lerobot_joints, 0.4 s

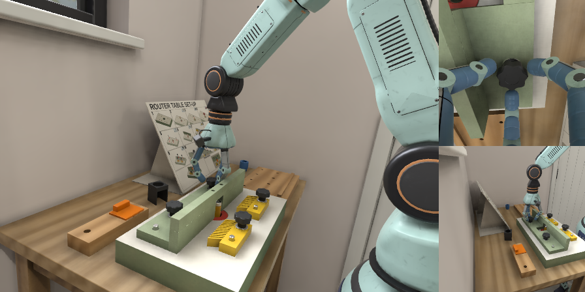R joints 21 10 116 6 43 15, 370 -146 66, 0 0 -100, 76 -65 0, 39, tips 0 -28 147, 24 14 147, -24 14 147. Torso joints 171. Base. Camera 167 481 312, 29 -93 -23, -94 -32 10
{"j1.pos": 21.2, "j2.pos": 10.5, "j3.pos": 116.1, "j4.pos": 6.2, "j5.pos": 43.2, "j6.pos": 15.3, "grip.pos": 28, "thumb_x.pos": 0.0, "thumb_y.pos": -27.9, "thumb_z.pos": 146.8, "index_x.pos": 23.7, "index_y.pos": 14.1, "index_z.pos": 146.8, "middle_x.pos": -24.0, "middle_y.pos": 13.8, "middle_z.pos": 146.8, "t1.pos": 171.3, "forward.pos": 0.0, "left.pos": 0.0, "turn_left.pos": 0.0}

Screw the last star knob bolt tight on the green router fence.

{"j1.pos": 21.2, "j2.pos": 10.6, "j3.pos": 116.2, "j4.pos": 6.2, "j5.pos": 42.9, "j6.pos": 15.4, "grip.pos": 12, "thumb_x.pos": 0.0, "thumb_y.pos": -20.7, "thumb_z.pos": 144.8, "index_x.pos": 14.7, "index_y.pos": 9.1, "index_z.pos": 143.8, "middle_x.pos": -15.0, "middle_y.pos": 8.8, "middle_z.pos": 143.8, "t1.pos": 171.3, "forward.pos": -0.1, "left.pos": 0.0, "turn_left.pos": 0.0}
